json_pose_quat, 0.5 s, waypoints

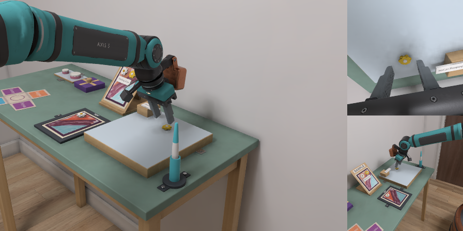R 821 237 48, 36 4 -93, -12 99 0, 46. Camera 200 -510 514, 60 68 -43, 76 -65 4
{"arm": {"position": [0.821, 0.237, 0.048], "rotation": [0.187, -0.058, 0.981, 0.011], "gripper": 0.046}}

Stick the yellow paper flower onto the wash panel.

{"arm": {"position": [0.834, 0.238, 0.017]}}
